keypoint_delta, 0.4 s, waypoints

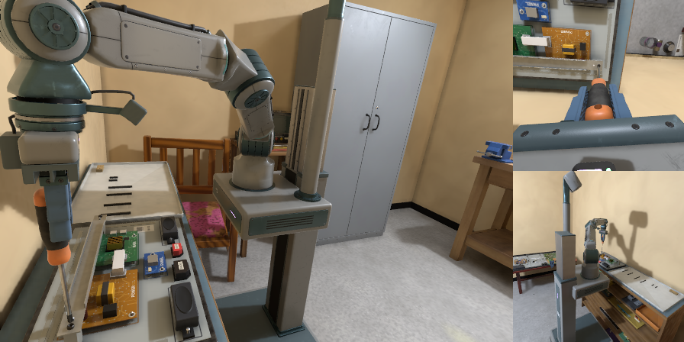R -229 189 317, -2 100 -2, 51 0 -86, 31. Base. Camera 417, 3 30 95, 100 -9 0

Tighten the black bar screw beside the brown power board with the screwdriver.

R493500503491499459521499536 B500500500
